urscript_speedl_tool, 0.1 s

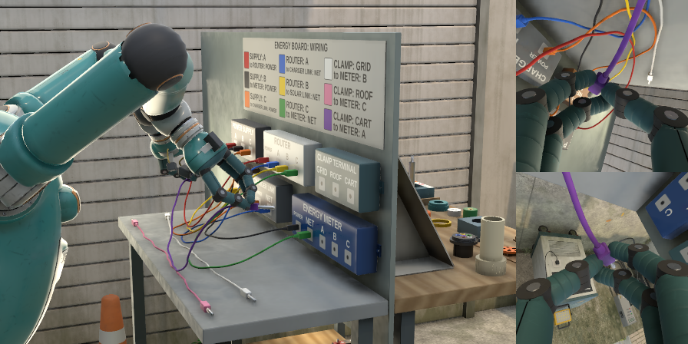R -25 306 1290, 66 74 -16, 51 -27 82, 0, tips 0 -8 144, 12 13 148, -12 -2 142. L -175 341 1723, 26 73 63, -96 27 9, 0, tips 0 8 144, 12 -13 147, -12 2 142. Base. Camera 510, 0 19 98, 100 1 0

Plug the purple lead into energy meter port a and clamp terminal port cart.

speedl(in_tool([-0.132, 0.026, -0.028, -0.42, 0.18, -0.43]), a=5) # right
rq_move(255) # right
set_thumb([0.000, 0.000, 0.000]) # right
set_index([0.000, 0.000, 0.000]) # right
set_middle([0.000, 0.000, 0.000]) # right
speedl(in_tool([0.136, -0.151, -0.091, 0.26, 0.11, 0.35]), a=5) # left
rq_move(255) # left
set_thumb([0.000, 0.000, 0.000]) # left
set_index([0.000, 0.000, 0.000]) # left
set_middle([0.000, 0.000, 0.000]) # left
set_base([0.000, 0.000, 0.00])
